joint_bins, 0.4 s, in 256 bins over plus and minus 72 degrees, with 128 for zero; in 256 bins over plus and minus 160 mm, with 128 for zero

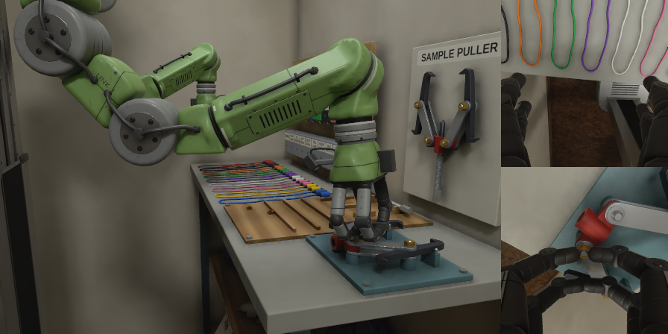R joints 19 -2 31 83 125 134 74, 486 -361 43, 8 -12 -99, 82 58 -1, 7, tips 18 -12 131, 18 11 131, -18 4 129, -18 -6 129. L joints 27 -32 79 69 65 -154 129, 393 355 119, 0 0 -100, 0 -100 0, 126, tips 18 74 147, 18 -74 147, -18 -74 147, -18 74 147. Torso joints 788. Base. Camera 153 -828 259, 30 94 -18, 95 -31 -1

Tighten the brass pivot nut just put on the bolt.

128 128 128 128 128 128 128 15 128 112 139 128 151 147 128 147 144 128 108 144 128 128 128 128 128 128 128 255 128 128 128 128 128 128 128 128 128 128 128 128 128 128 128 128
